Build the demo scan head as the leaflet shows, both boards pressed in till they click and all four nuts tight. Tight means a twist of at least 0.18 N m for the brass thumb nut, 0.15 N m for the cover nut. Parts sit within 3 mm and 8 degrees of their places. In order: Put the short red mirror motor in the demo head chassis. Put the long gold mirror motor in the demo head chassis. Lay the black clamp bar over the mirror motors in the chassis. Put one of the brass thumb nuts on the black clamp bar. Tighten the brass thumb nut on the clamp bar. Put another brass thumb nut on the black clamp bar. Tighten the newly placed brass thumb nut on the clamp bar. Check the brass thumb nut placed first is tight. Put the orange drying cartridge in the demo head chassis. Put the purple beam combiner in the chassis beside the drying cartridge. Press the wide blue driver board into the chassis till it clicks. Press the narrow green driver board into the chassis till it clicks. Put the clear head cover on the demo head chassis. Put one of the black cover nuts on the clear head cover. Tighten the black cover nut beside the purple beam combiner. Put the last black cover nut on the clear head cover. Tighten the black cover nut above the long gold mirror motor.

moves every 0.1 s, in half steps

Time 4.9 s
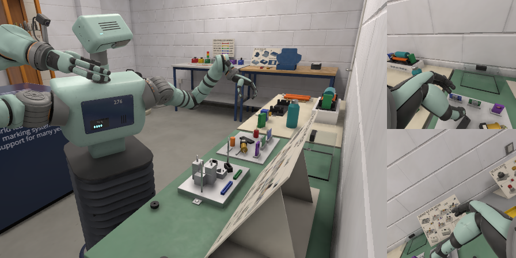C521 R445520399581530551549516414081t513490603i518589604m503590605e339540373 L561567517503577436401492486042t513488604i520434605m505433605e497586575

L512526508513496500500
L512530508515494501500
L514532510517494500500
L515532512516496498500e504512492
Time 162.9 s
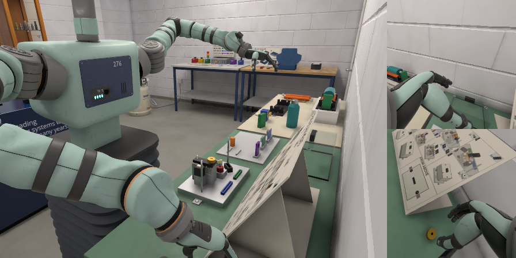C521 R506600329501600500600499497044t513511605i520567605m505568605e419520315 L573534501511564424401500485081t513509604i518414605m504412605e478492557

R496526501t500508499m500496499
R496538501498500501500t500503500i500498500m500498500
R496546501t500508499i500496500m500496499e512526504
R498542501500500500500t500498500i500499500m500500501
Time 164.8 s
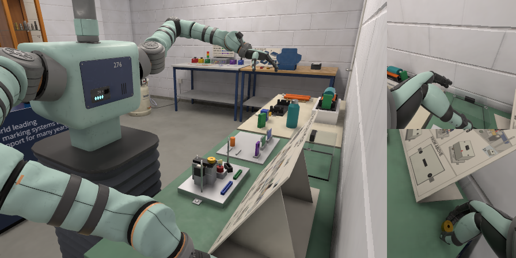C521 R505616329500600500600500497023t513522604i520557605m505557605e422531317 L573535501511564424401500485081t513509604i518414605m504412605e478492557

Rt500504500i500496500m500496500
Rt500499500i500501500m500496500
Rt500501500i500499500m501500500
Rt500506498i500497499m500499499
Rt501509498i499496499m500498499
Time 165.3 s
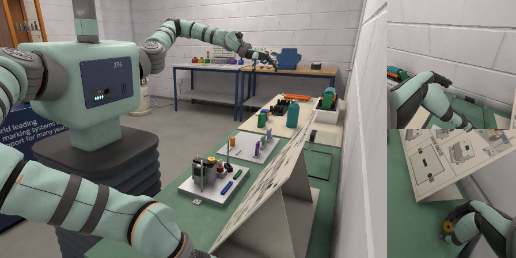C521 R505616329500600500600500497021t513522605i520556605m506556605e422531317 L573535501511564424401500485081t513509604i518414605m504412605e478492557

R498488501t501507498
R498470501t501507498m500497499
R497460503500498500500
R492462507500494500500i500496499
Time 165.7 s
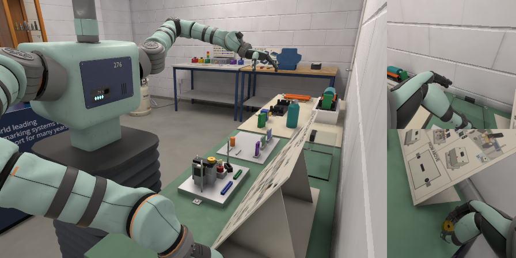C521 R505611329500600500600500498020t513524604i520556605m505555605e421528316 L573535501511564424401500485081t513509604i518414605m504412605e478492557

R486468514500488500500
R478476521500480500500
R474480527500474500500t500507499m500496499
R476482532500472500500t500508499i499495499
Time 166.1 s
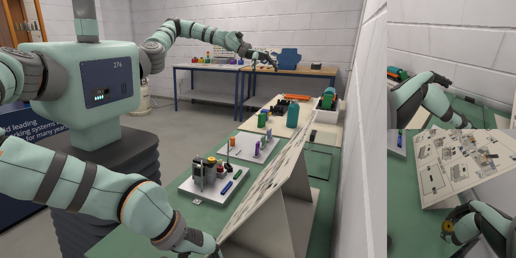C521 R502606333500600499599500512019t513524604i520556605m505555605e419522315 L573534501511564424401500485081t513509604i518414605m504412605e478492557

R478484534502474499500t500509498m500496498
R481486530502476499500t501510497
R483486530500476500500
R485486535501476502500
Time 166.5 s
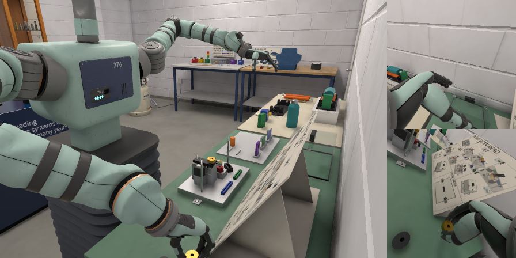C521 R498603340500600500595500531019t513524604i520556605m505555605e418518315 L573535501511564424401500485081t513509604i518414605m504412605e478492557

R486484537501476502500e512482504
R487488535500478500500
R490488536500476500500
R491486538500474500500
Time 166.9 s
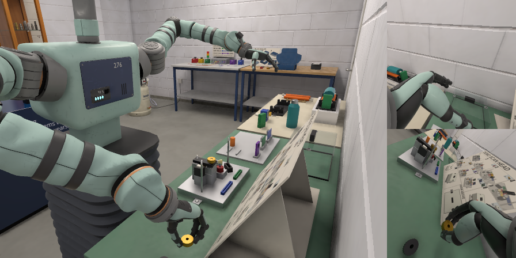C521 R496601348500600499588500548019t513524604i520556605m505555605e420515315 L573535501511564424401500485081t513509604i518414605m504412605e478492557

R491486538502474499500
R492488535503476501500
R492490535501476502500
R492488541500474500500
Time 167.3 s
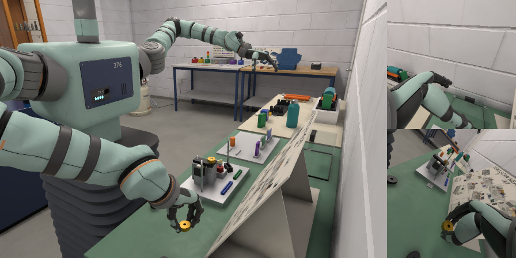C521 R494599356500600500577501564019t513524604i520556605m505555605e420517315 L573534501511564424401500485081t513509604i518414605m504412605e478492557

R494488543500474500500
R496490536500478500500
R495490534500478500500
R496488540502472499500
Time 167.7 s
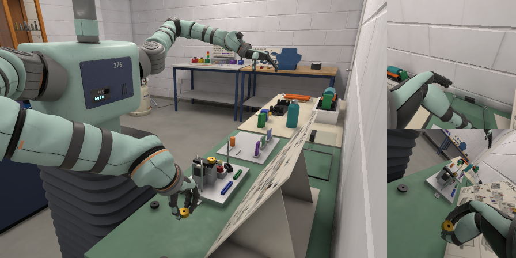C521 R494597365500600499564501577019t513524604i520556605m505555605e423518316 L573535501511564424401500485081t513509604i518414605m504412605e478492557

R496488542502472499500
R496490536500478500500
R495490534500478500500
R496488542502472499500
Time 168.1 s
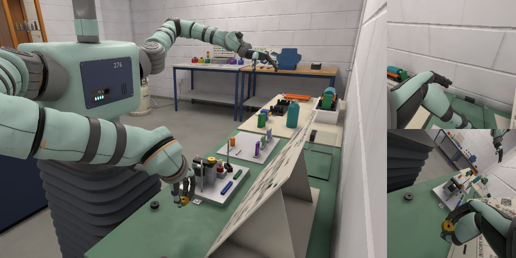C521 R493595373500600500548500588019t513524604i520556605m505555605e428520318 L573535501511564424401500485081t513509604i518414605m504412605e478492557

R499488543500472500500
R498490535500476500500e528500513
R497490533500478500500
R498490541500474500500
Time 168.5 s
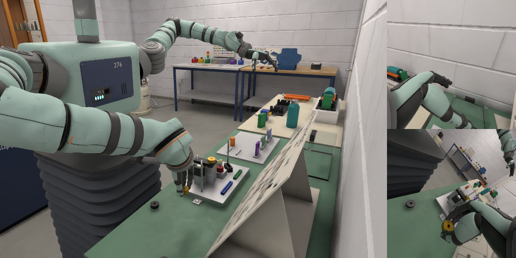C521 R493593381500600500532500595019t513524604i520556605m505555605e434521321 L573535501511564424401500485081t513509604i518414605m504412605e478492557

R499490543502472499500
R501490536502476499500
R500490534500478500500
R499488539500474500500
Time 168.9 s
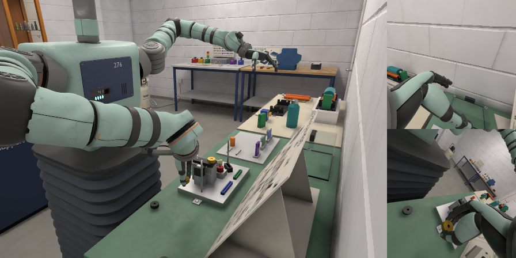C521 R494592391500600500510500599019t513524604i520556605m505555605e441523325 L573535501511564424401500485081t513509604i518414605m504412605e478492557

R500488540500474500500
R501490538500476500500
R502492535500476500500
R502490535499474498500
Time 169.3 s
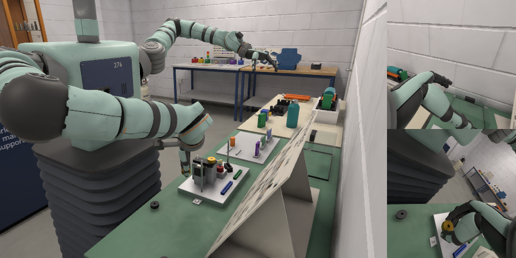C521 R494590398499600500493500600019t513524604i520556605m505555605e448524330 L573535501511564424401500485081t513509604i518414605m504412605e478492557

R503490537499474498500
R503490537500476500500e533498532
R503490537500476500500e535498536
R505490537500476500500e530502534
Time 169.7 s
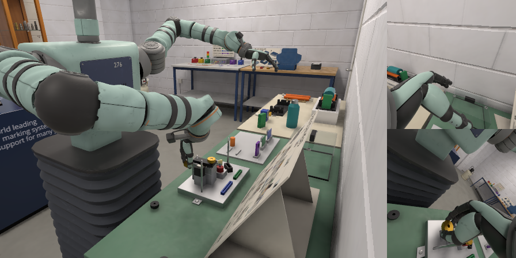C521 R496588408500600499471500596019t513524604i520556605m505555605e456524338 L573535501511564424401500485081t513509604i518414605m504412605e478492557

R504490535502476499500e531504538
R507492536501476497500
R507492536499476498500
R508490533500476500500
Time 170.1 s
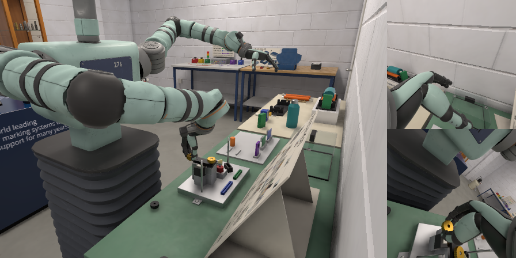C521 R498587416500600500454500589019t513524604i520556605m505555605e462525346 L573535501511564424401500485081t513509604i518414605m504412605e478492557

R511490536500474500500
R516490543499470498500
R515492541499472498500e529514562
R509496531500480500500e520518548
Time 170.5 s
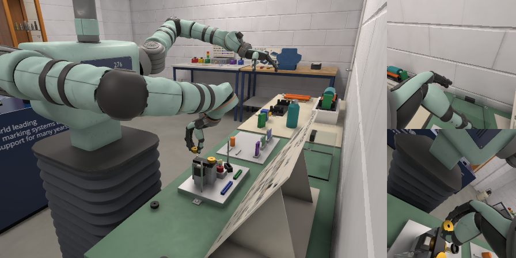C521 R502586425500600500436500577019t513524604i520556605m505555605e469527359 L573535501511564424401500485081t513509604i518414605m504412605e477492557

R504504518500488500500e509518531
R503516507499494498500e506518521
R499516503e502514512
R496508500e502506506
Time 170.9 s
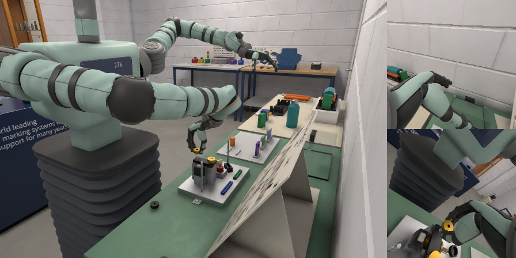C521 R503589428500600500432500573019t513524604i520556605m505555605e470530363 L573535501511564424401500485081t513509604i518414605m504412605e477492557

hold
hold
hold
R497496499502498499500
hold
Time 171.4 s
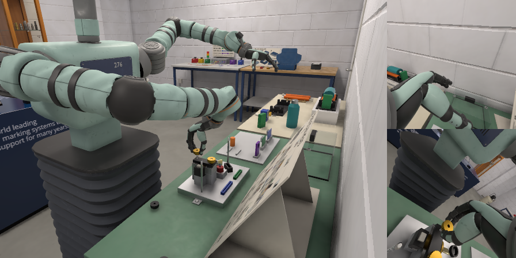C521 R503589428500600500431500573019t513524604i520556605m505555605e470530363 L573535501511564424401500485081t513509604i518414605m504412605e477492557

R497496499500500500500t501508498i499494498
hold
R498498501498500501500
R497502499496500501500
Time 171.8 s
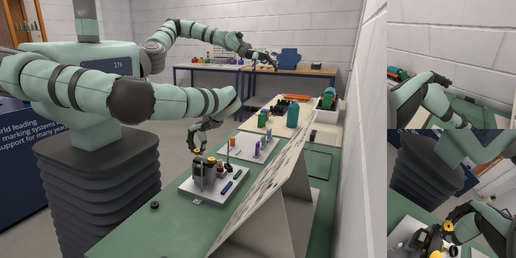C521 R503589428500600499431500572019t513524604i520555605m505555604e470530364 L573535501511564424401500485081t513509604i518414605m504412605e477492557

R497504499496500501500
R497504499
R497502499
R497502499
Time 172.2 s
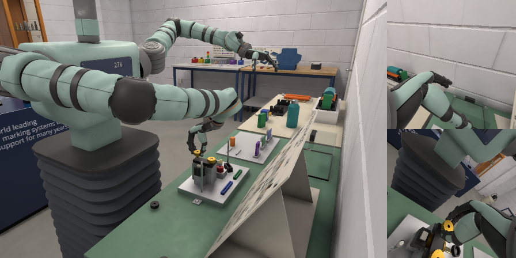C521 R503590427499600498431501572019t513524604i520555605m505555604e471531364 L573535501511564424401500485081t513509604i518414605m504412605e477492557

hold
hold
R498502501
R496502501
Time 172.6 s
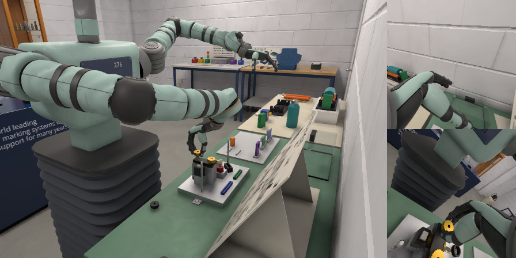C521 R503591428499600498431501572019t513524604i520555605m505555604e471531365 L573535501511564424401500485081t513509604i518414605m504412605e478492557

hold
R495498498
R495498498
R497500499
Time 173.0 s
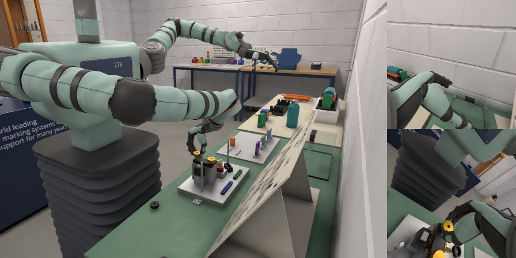C521 R503591427499600498431501573019t513524604i520555605m505555604e471531364 L574535501511564424401500485081t513509604i518414605m504412605e477492557

hold
R497500499
R497500499
hold
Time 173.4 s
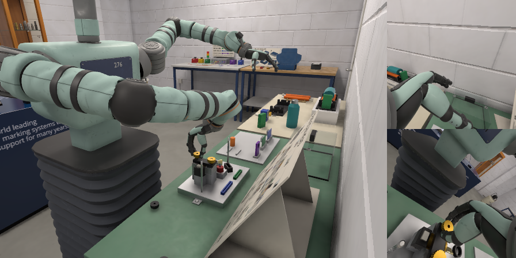C521 R503592428499600498431501572019t513524604i520555605m505555604e471532365 L573535501511564424401500485081t513509604i518414605m504412605e477492557

hold
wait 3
R497498499
R497500499500508500500
R497498499500544500500
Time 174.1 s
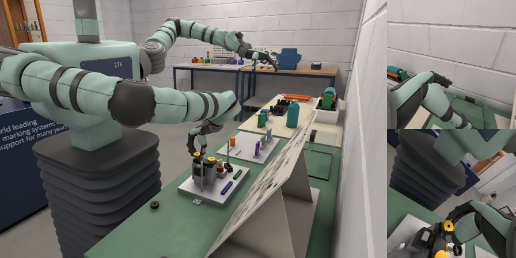C521 R503592428499600498436501577019t513524604i520555605m505555604e470532364 L573535501511564424401500485081t513509604i518414605m504412605e477492557

R497496497499584498500
R496496495501604497500e467474423
R496496495501604497500
R497496497501590497500
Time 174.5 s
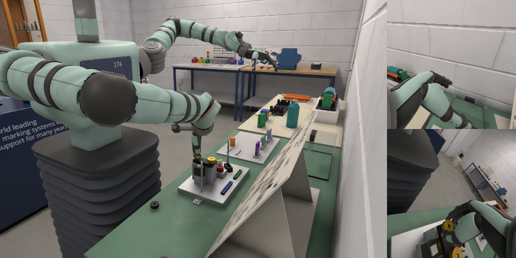C521 R503592427499600497505503600019t512525604i520556605m506556605e465526350 L573534501511564424401500485081t513509604i518414605m504412605e478492557

R497496499501576497500
R497496497501568497500e510402522
R493496498502562499500e507434519
R491496499502558499500e493516486
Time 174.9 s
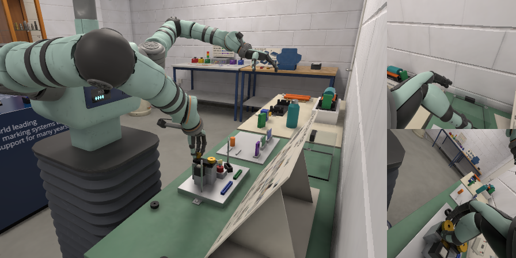C521 R502592427499600498553502585019t512524604i520556605m505556605e465510351 L574535502511564424401500485081t513509604i518414605m504412605e478492557

R493496498502560499500e483574466
R493496498501566497500t503508498m499495499
R493498498501584497500
R494498502499600498500
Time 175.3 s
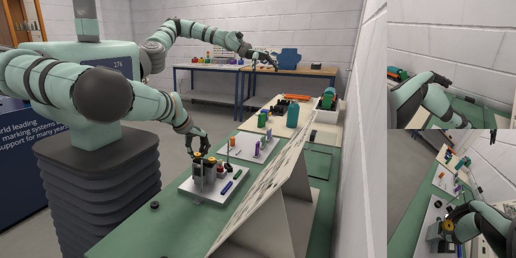C521 R502592427499600500586501551019t513526604i520557605m505557605e463524347 L574535501511564424401500485081t513509604i518414605m504412605e477492557

R497496503499606498500
R499496503499608498500
R500498500497608499500e541490594
R500496500497592499500
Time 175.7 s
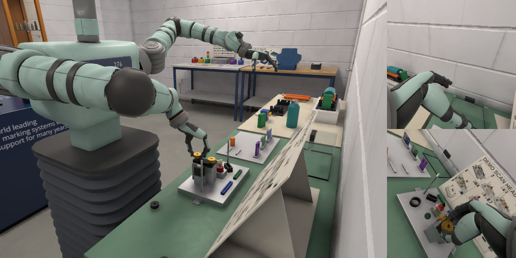C521 R503592428499600501594501465019t514524604i520555605m504555605e470526362 L573535501511564424401500485081t513509604i518414605m504412605e478492557

R498496501497552499500
hold
hold
R497496499
